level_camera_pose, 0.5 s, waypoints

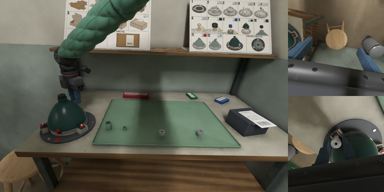R -327 319 579, 0 100 0, 89 0 -46, 30. L -659 106 322, 0 100 0, -100 0 1, 110. Base. Camera 401, 1 44 90, 100 -3 0
R418580395500600500589500454030 L335526330500600500400500501110 B500500500

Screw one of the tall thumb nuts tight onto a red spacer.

R418581395500600499586501551000
